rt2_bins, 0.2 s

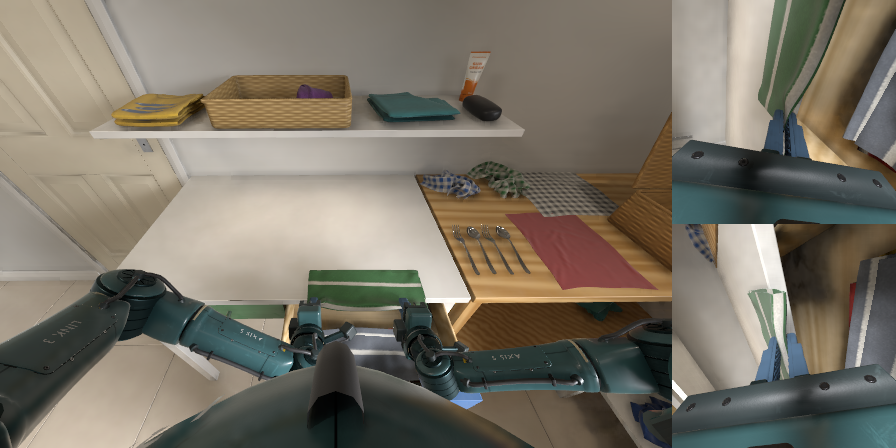R 417 -174 830, 87 0 -50, -50 -1 -87, 11. L 421 57 832, 87 1 -50, -50 -1 -87, 5. Base. Head 0 43. Camera 112 0 1402, 73 0 -68, 0 -100 0

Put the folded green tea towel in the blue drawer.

0 129 129 128 128 128 128 188 128 128 128 128 128 128 255 128 128 128 128 128
